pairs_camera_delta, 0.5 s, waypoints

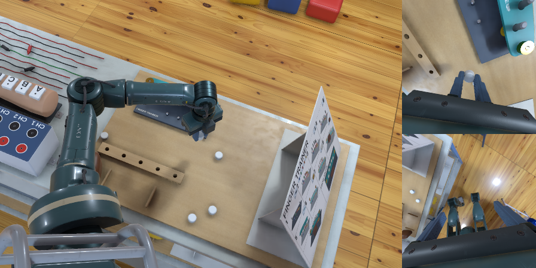R 115 392 812, -7 50 87, 31 83 -45, 110. L -2 1 1286, -6 49 87, 84 -44 31, 23. Base. Camera 1217, 7 -50 -87

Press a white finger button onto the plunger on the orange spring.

R: position x=+0 y=+0 z=+0 | L: position x=-17 y=-114 z=+36 rotation rx=+0.5 ry=+0.0 rz=+0.1 grip=-23 | base forward=+0 left=+0 turn_left=+0.0
